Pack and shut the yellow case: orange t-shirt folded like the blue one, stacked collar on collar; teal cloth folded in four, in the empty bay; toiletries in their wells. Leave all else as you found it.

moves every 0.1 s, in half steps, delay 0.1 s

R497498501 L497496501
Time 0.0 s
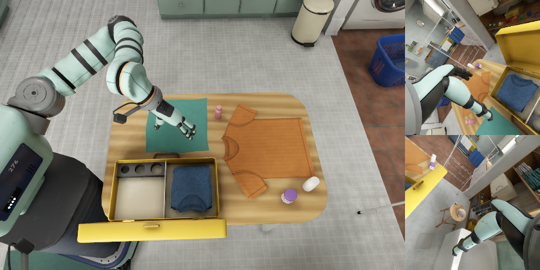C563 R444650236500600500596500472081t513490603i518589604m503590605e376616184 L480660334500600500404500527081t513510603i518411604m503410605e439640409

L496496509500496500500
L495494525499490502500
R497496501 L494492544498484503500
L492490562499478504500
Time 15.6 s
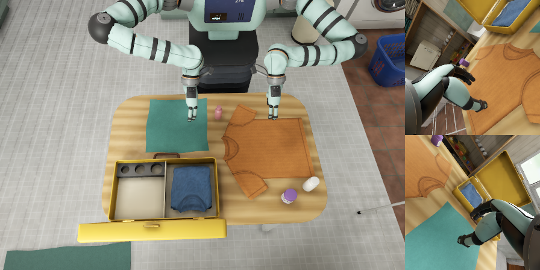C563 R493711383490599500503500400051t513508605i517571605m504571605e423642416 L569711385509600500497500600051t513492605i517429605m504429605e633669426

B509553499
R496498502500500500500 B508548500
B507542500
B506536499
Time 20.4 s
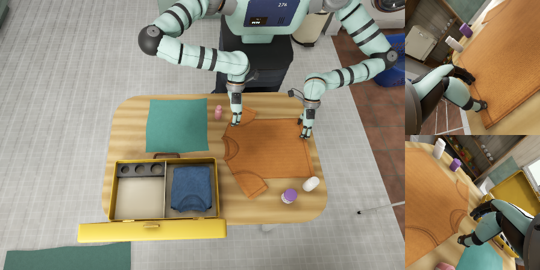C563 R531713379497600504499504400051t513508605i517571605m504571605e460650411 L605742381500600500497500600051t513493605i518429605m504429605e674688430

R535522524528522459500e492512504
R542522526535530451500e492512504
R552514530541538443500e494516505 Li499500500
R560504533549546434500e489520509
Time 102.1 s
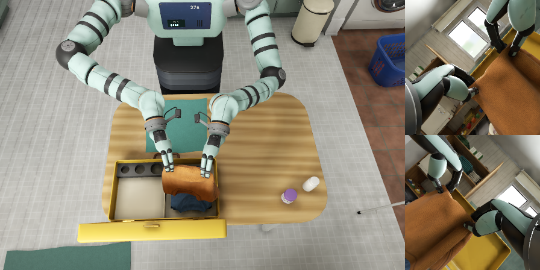C563 R476684314515578440523438425000t519537602i517551605m504547605e401652396 L503684311488578438519563575001t512461601i518448605m505448606e564687405

R503502453e531508490 L501504460
R501502452 L501504460
R500506454 L501504462497500501500
R500508457497502501500 L499506466
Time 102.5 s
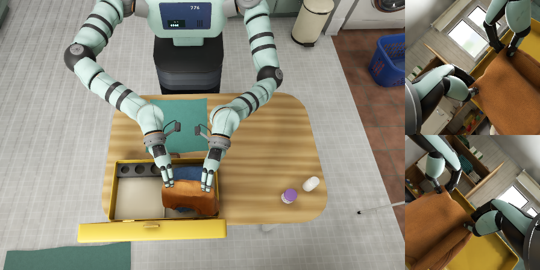C563 R476685304516577439523437426000t519537602i517551605m504547605e405653395 L504686302488577438519564575001t512461601i518448605m505448606e560684403

R501508460496502499500 L500508468
R500510464 L500510471498500499500
R500512468498500499500 L501510474
R500514471 L502514479497500501500
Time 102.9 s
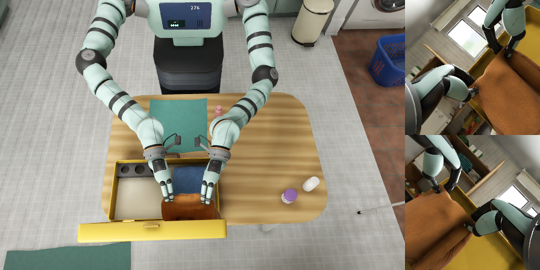C563 R477689294516576437523436427000t519537602i517551605m504547605e415657393 L504689293488576437519564574001t512461601i518448605m505448606e554680400

R501522477 L500522483
R501530481 L501530484t506472482
R500534486 L502532487
R501534488 L500530490
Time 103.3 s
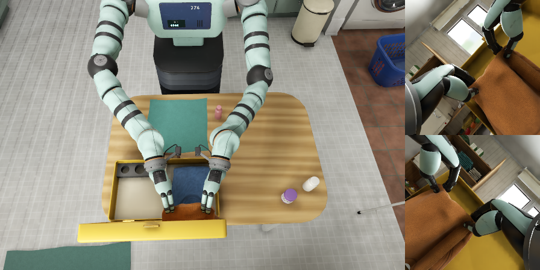C563 R477694289516576437523435427000t519537602i517551605m504547605e421661393 L504695289487576436519565573001t512461601i518448605m505448606e550680400

R500526493 L499522494
R498518499 L500516500
R501508503
hold
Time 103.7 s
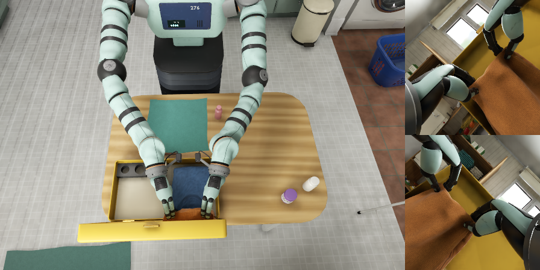C563 R477701287516576437523435427000t519537602i517551605m504547605e426666393 L504701287487576436519565573001t512461601i518448605m505448606e546680399

hold
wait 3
R498494506
R497494508
hold
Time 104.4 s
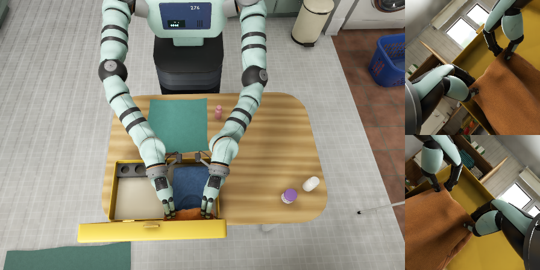C563 R477701287516576437522435427000t519537602i517551605m504547605e427666393 L504701287487576436519565573001t512461601i518448605m505448606e546681400

hold
hold
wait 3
R498500506 L500500507
R500506507 L500506507
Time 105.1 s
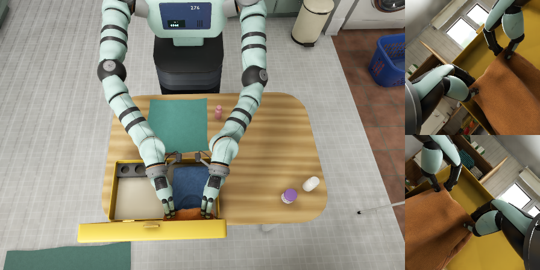C563 R477701287516576437522435427000t519537602i517551605m504547605e426666393 L504701288487576436519565573001t512461601i518448605m505448606e546681400

R500512510 L502510508
R499514512e506510502 L502514511
R501514513e503508502 L503514514
R502512516 L502512516
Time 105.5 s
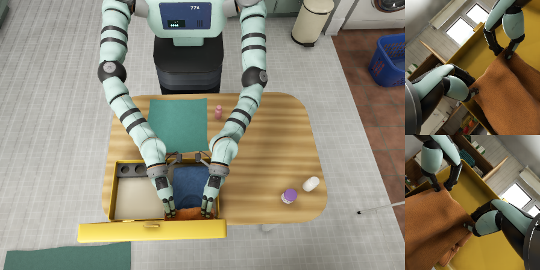C563 R477704288516576437522435427000t519537602i517551605m504547605e426668394 L504704289487576436519565573001t512461601i518448605m505448606e546683401

R501508520497500501500 L502510518498500499500
R500504524 L501506523
R499502526497500501500 L501504527497500501500
R500502529 L500500529
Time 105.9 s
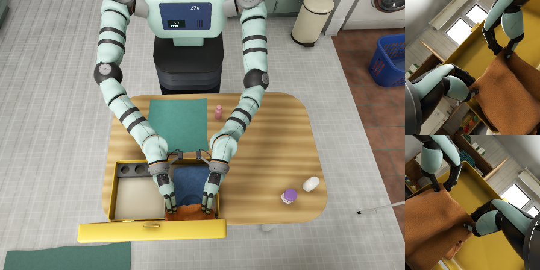C563 R477707292515575436522434428000t519537602i517551605m504547605e422670394 L504707293488575435519566573001t512461601i518448605m505448606e549688403

R499502530497500498500 L497502529497500501500e514518512
R497504529 L500502529
R498502528497500501500 L500504529497500501500
R498504528497500501500 L498502528496500499500
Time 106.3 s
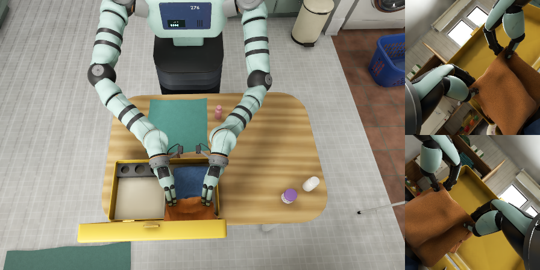C563 R477708298516574434522433429000t519537602i517551605m504547605e415673395 L504708299488574434519567572001t512461601i518448605m505448606e553693406

R499502526497498501500 L499502526
R499502526497498501500 L500504524497500501500
R499502526e488506504 L500504524
R499504526498500499500e489506505 L499502526497500501500
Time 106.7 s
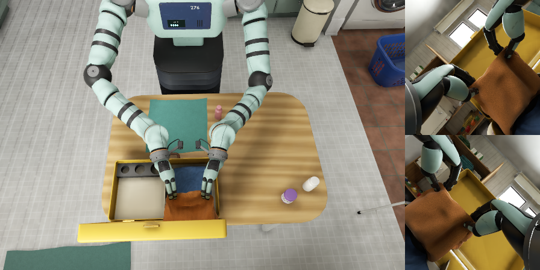C563 R477709303516573433523431431000t519537602i517551605m504547605e411676397 L504709304488572432519569570001t512461601i518448605m505448606e556699410

R499504526498500499500e491510506 L499504526
R499502526497500501500e491512506 L499504526497500501500
R499504526497500501500e491512506 L500504524
R500506524e492512504 L500506524
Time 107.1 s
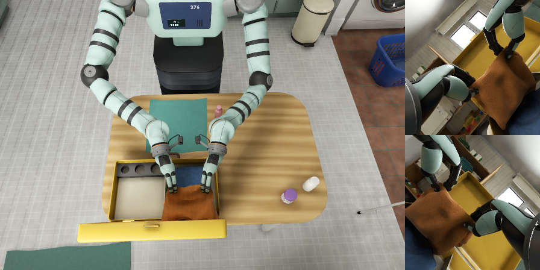C563 R476711309516572432522430432000t519537602i517551605m504547605e407677399 L504711309488571431519570569001t512461601i518448605m505448606e557703414

R500506522e492510504 L500506524
R499508523e492510504 L501508523
R500508524 L500508522
R499508523 L499508523
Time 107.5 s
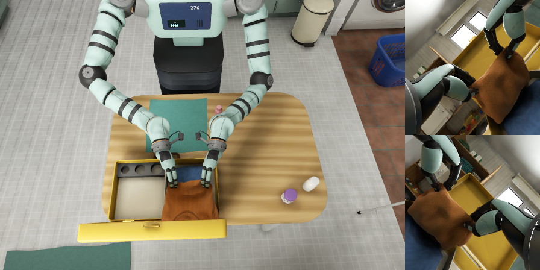C563 R476713313516571432522430432000t519537602i517551605m504547605e404680400 L504713314488571431519570569001t512461601i518448605m505448606e559707418

R498508521 L500508522
R499508519 L499508519
R502506516 L500504514
R502504511 L500504510
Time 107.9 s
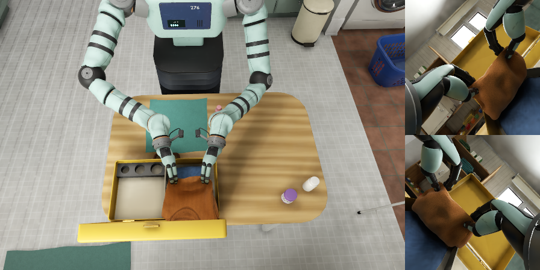C563 R476715318516571432522430432000t519537602i517551605m504547605e402682401 L503715318488571431519570569001t512461601i518448605m505448606e560710421

R500500507 L500500507
L499498504
hold
hold
hold
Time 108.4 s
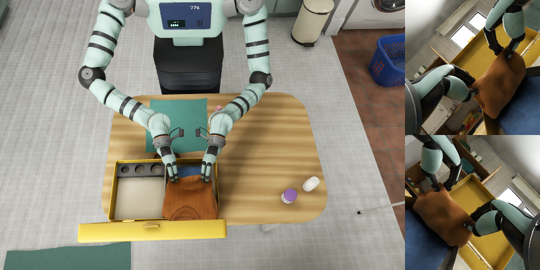C563 R476716318516571432522430432000t519537602i517551605m504547605e402683402 L503716319488571431519570569001t512461601i518448605m505448606e560711422

hold
R500496500
L500496500
R502498501
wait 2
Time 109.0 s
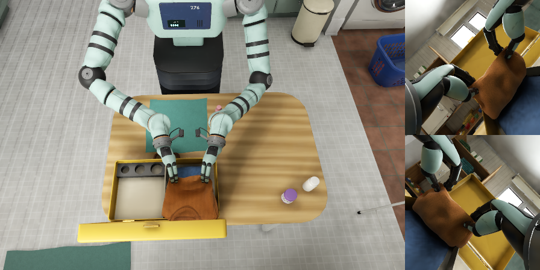C563 R476716318516571432522430432000t519537602i517551605m504547605e402683402 L503716319488571431519570569001t512461601i518448605m505448606e560711422

hold
R499498504503500499500 L501498506503500499500
R499500509504500501500 L502502508504500501500
R499502512507500500500 L499504512507500500500
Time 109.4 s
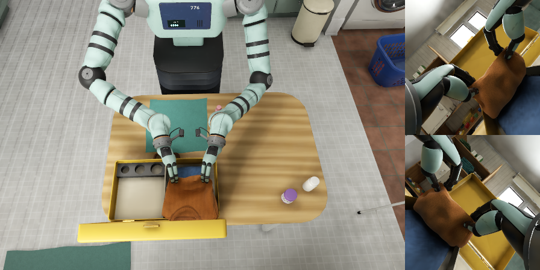C563 R476717318516572433522431431000t519537602i517551605m504547605e402683402 L503717319488572432519569570001t512461601i518448605m505448606e560711422

R500506514509500501500 L500504514510500500500
R500506514510500500500 L502506516510500500500
R499508516512500501500 L502510516512500501500
R500510517512500501500 L499510516512500501500
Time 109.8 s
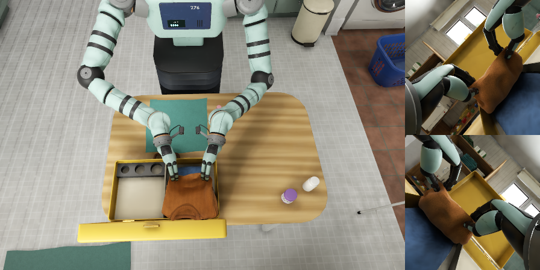C563 R476719321516577438522436426000t519537602i517551605m504547605e401683402 L503719322488577437519564575001t512461602i518448605m505448606e561711422

R500510517513500499500e501488496 L499510516513500499500i498525488
R499510516513500502500 L499510516513500499500
R500510514513500502500 L499510516513500502500
R500510514513500499500 L500512514513500502500t506471481
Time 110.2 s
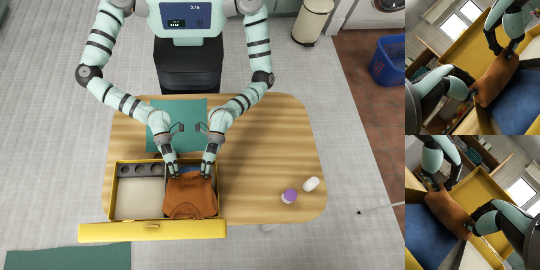C563 R476722325515583446523444420000t519537602i517551605m504547604e400681402 L503722325488583445519556580001t512462602i518448605m505448606e562711423

R500510514513500499500 L500512514513500499500i498525487
R500512514513500502500 L500510514513500499500e506494495
R498512513513500502500 L501512513512500501500e506492495
R499512512512500501500 L501512513512500501500
